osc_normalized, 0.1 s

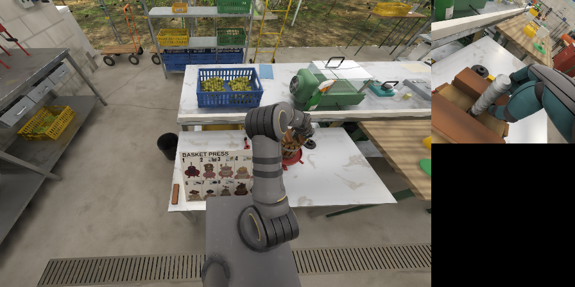R 469 -313 203, 23 0 -97, -1 -100 0, 22, tips 12 22 104, 18 57 105, 3 57 106. Base. Camera 12 156 807, 58 -2 -82, -4 -100 0

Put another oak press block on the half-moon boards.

[0.001, 0.002, -0.003, 0.000, 0.000, 0.000, 0.81, 0.000, 0.000, 0.000, 0.000, 0.000, 0.000, 0.000, 0.000, 0.000, 0.000, 0.000, 0.000]
